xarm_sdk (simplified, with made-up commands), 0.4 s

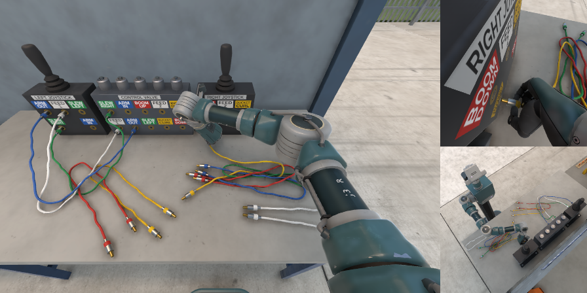R 655 51 27, 44 28 -85, -12 -92 -37, 0, tips 16 37 104, 18 59 109, 6 45 63, -10 43 55, -22 42 51. Base. Head 0 47. Camera 135 -1 522, 68 0 -73, 0 -100 0
arm.set_servo_cartesian([654.6, 50.8, 27.0, -156.5, -22.0, -16.6])
arm.set_gripper_position(0)
arm.move_thumb(15.7, 36.8, 103.8)
arm.move_index(18.2, 58.7, 108.6)
arm.move_middle(6.5, 44.8, 62.8)
arm.move_ring(-9.9, 43.5, 55.3)
arm.move_little(-21.8, 41.9, 50.6)
base.move(0.0, 0.0, 0.0)
head.move(0.0, 47.0)

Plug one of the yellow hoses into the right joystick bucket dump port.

arm.set_servo_cartesian([645.6, 50.8, 26.7, -156.5, -22.0, -16.6])
arm.move_thumb(19.3, 49.5, 97.6)
arm.move_index(21.7, 41.6, 98.2)
arm.move_middle(6.5, 45.8, 61.3)
arm.move_ring(-10.5, 44.0, 54.1)
arm.move_little(-21.7, 42.7, 50.1)
base.move(-0.1, -0.1, 0.0)
